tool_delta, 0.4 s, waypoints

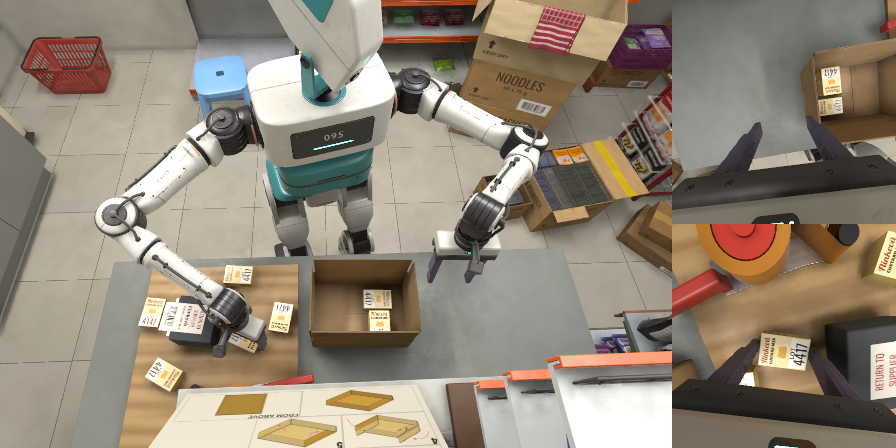R -232 1092 216, -3 100 -7, -93 0 37, 91. L 285 893 323, 0 99 -14, -100 0 0, 80. Base. Camera 1124, 1 89 46, 100 -1 0

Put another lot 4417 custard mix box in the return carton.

R500500500500500500494 L500500500500500500500 B500500500
